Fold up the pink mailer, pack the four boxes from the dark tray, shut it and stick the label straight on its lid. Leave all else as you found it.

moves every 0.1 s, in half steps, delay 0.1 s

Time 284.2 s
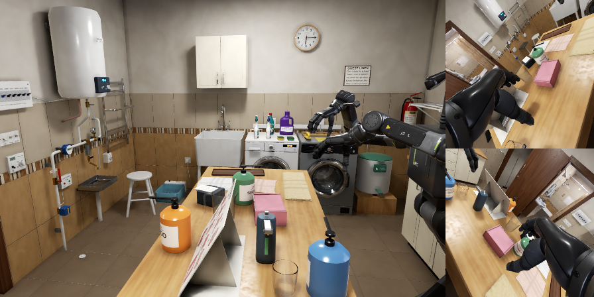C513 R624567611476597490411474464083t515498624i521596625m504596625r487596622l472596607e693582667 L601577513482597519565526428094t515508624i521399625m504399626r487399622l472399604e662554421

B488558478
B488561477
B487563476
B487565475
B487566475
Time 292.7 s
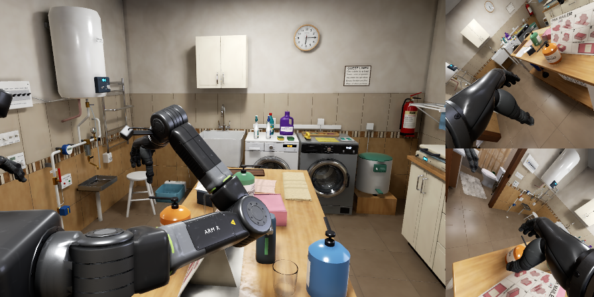C513 R439567462484597520440474576083t515498624i521596625m504596625r487596622l472596607e514582409 L339577456514597522449526418094t515508624i521399625m504399626r487399622l472399604e268554370

B532556475
B531554476
B530552478
B529550479
B527547480
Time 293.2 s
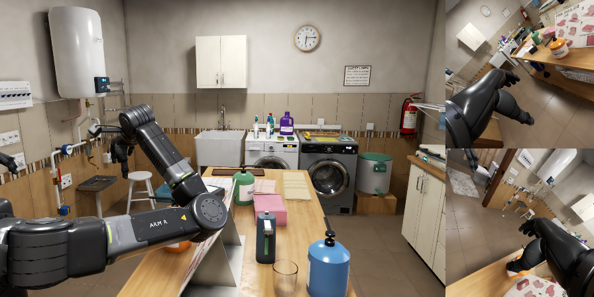C513 R420567473486597522447474581083t515498624i521596625m504596625r487596622l472596607e489582414 L320577476516597521442526423094t515508624i521399625m504399626r487399622l472399604e241554397

B526544480
B525543481
B523541482
B521537484
B520534485
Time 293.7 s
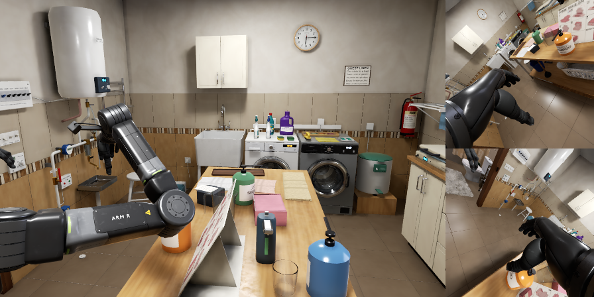C513 R406567483487597522452474584083t515498624i521596625m504596625r487596622l472596607e469582420 L307577492517597520437526426094t515508624i521399625m504399626r487399622l472399604e221554421

B518532486
B516530488
B515526489
B514523490
B512520491
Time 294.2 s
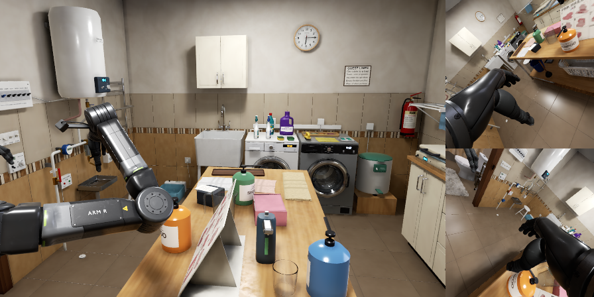C513 R396567491489597523456474586083t515498624i521596625m504596625r487596622l472596607e456582425 L297577505518597519434526430094t515508624i521399625m504399626r487399622l472399604e208554438

B509517493
B508514494
B506511495
B504508497
B502505498
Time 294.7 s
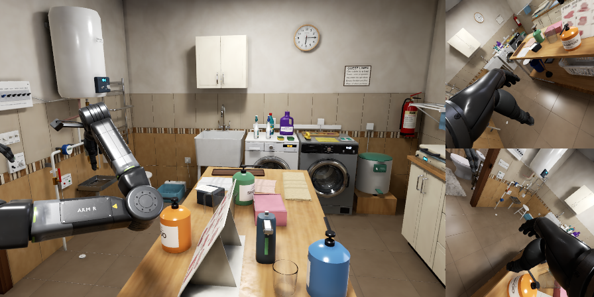C513 R391567495489597523459474587083t515498624i521596625m504596625r487596622l472596607e449582428 L292577513518597519432526432094t515508624i521399625m504399626r487399622l472399604e201554448

hold
B503501499
B508502497
B513504495
B518506493
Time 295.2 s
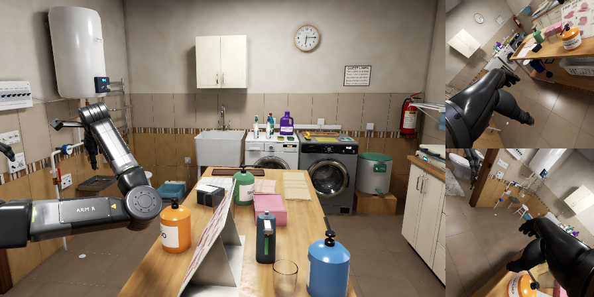C513 R391567496489597524459474588083t515498624i521596625m504596625r487596622l472596607e448582429 L292577514519596519432526432094t515508624i521399625m504399626r487399622l472399604e200554451

B522508492
B527509490
B531510488
B536511486
B540513485
